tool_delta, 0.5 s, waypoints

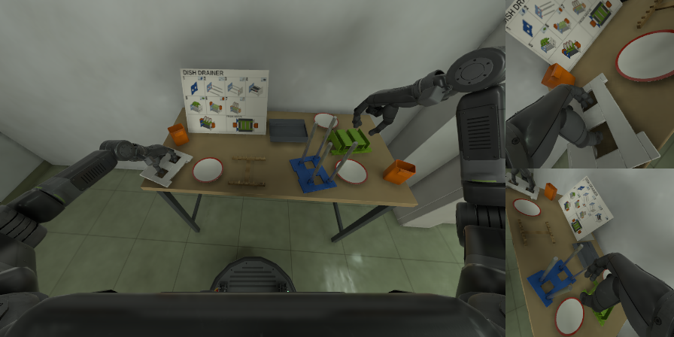R 338 334 399, 0 100 0, -57 0 82, 30, tips 15 24 124, 23 69 125, 7 69 125, -10 40 66, -21 39 60. L -383 603 462, 0 100 0, -41 0 -91, 60, tips 15 -9 124, 24 -84 125, 6 -84 125, -10 -41 66, -21 -39 60. Base. Head 0 52. Camera 628, 0 81 59, 100 0 0

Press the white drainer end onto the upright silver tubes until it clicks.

R500500500500500500501t500500500i499500500m500501500r500500500l500500500 L500500500500500500483t500491500i500509500m500509500r500500500l500500500 E500499
